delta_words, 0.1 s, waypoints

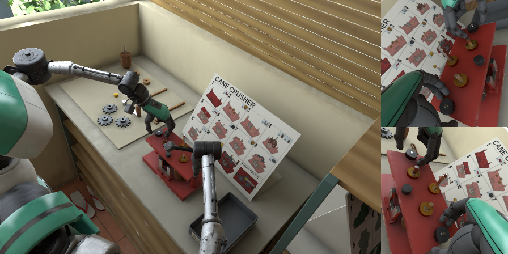R 87 712 569, -1 100 -1, 12 1 99, 44, tips 15 17 124, 24 76 125, 6 76 125, -10 40 65, -22 39 60. L -54 713 722, -2 100 0, -100 -2 3, 45, tips 15 -17 124, 24 -77 125, 7 -76 125, -10 -40 65, -21 -39 59. Base. Camera 846, 6 68 73, 100 -9 0

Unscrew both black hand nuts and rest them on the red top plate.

R right 1 up 1 away 1 cw 26 tipright 1 close 1t500500500i500499500m500500500r500500500l500500500 L right 1 tipnear 1 cw 26 close 1t500500500i500501500m500500500r500500501l501500499 B500500500
